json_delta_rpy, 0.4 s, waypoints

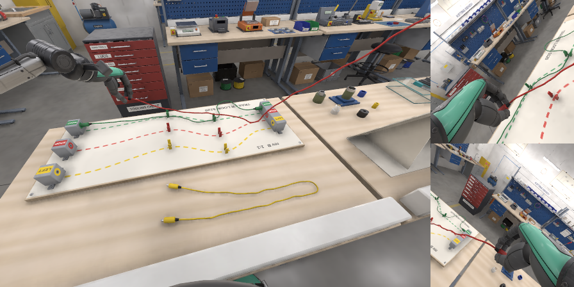R 518 -467 439, 23 13 -96, 88 39 26, 8, tips 15 33 124, 24 54 125, 6 57 126, -10 43 56, -22 42 51. L 625 317 171, 17 -1 -99, -96 24 -16, 8, tips 16 -34 125, 24 -57 125, 6 -58 125, -10 -42 56, -22 -42 51. Base. Head 0 42. Camera 116 0 471, 69 0 -73, 0 -100 0

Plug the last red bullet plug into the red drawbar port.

{"right": {"position": {"x": 16.1, "y": -25.8, "z": 9.2}, "rotation": {"roll": -0.3, "pitch": -0.7, "yaw": 0.3}, "grip": 0.00, "thumb": {"thumb_x": 2.7, "thumb_y": 24.6, "thumb_z": -9.6}, "index": {"index_x": -2.5, "index_y": -10.5, "index_z": -4.3}, "middle": {"middle_x": -0.2, "middle_y": -11.7, "middle_z": -5.3}, "ring": {"ring_x": -0.1, "ring_y": -0.6, "ring_z": 0.3}, "little": {"little_x": 0.5, "little_y": -0.4, "little_z": 0.3}}, "left": {"position": {"x": 19.4, "y": -0.5, "z": -2.2}, "rotation": {"roll": 0.1, "pitch": -0.3, "yaw": 0.1}, "grip": 0.00, "thumb": {"thumb_x": 1.3, "thumb_y": -22.9, "thumb_z": -9.0}, "index": {"index_x": -1.7, "index_y": 10.1, "index_z": -3.9}, "middle": {"middle_x": -0.6, "middle_y": 11.4, "middle_z": -5.3}, "ring": {"ring_x": 0.3, "ring_y": 0.1, "ring_z": 0.0}, "little": {"little_x": 0.6, "little_y": 0.4, "little_z": 0.8}}, "base": {"forward": 0.0, "left": 0.1, "turn_left": 0.0}}
